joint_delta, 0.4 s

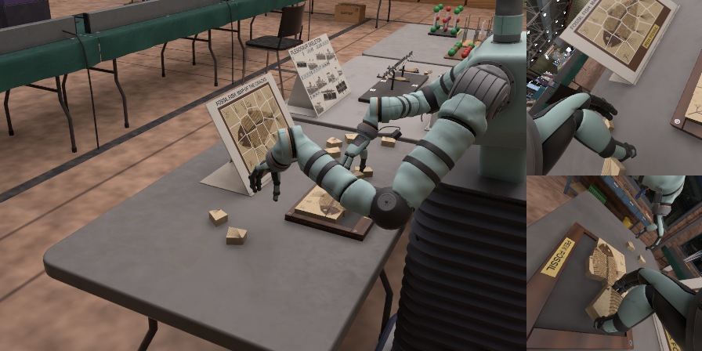R joints 43 32 -58 113 60 -75 34, 376 14 75, 0 -1 -100, 44 90 0, 50, tips 13 9 105, 18 70 105, 3 73 105. L joints 23 41 -8 100 68 -83 24, 521 303 103, 0 0 -100, -94 34 0, 56, tips 13 -5 105, 18 -73 105, 3 -74 106. Torso joints 253. Base. Camera -55 1443 771, 41 -80 -44, -88 -47 2

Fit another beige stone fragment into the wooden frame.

R578462449401671575218485t501517498i500489499m500492499 L499500500501500500500499t500500500i500500500m500500500 B500500500
